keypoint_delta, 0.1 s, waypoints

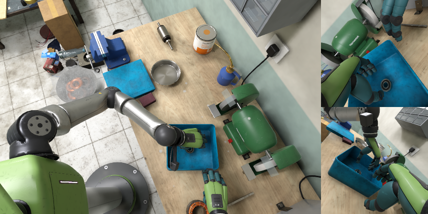R 165 830 10, 1 94 34, 1 -34 94, 62, tips 15 8 124, 21 85 126, 4 86 125, -12 86 122, -28 88 110. L 128 877 158, 4 100 1, -100 4 -9, 52, tips 15 -13 124, 21 -80 125, 4 -80 125, -12 -81 121, -28 -82 109. Camera 953, 0 93 36, 100 1 0

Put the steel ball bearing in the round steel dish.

R497471446500501495513498503t500500500i500501500m500500500r500500500l500500500 L499529498497500500506499500t500500500i500500500m500500500r500500500l500500500
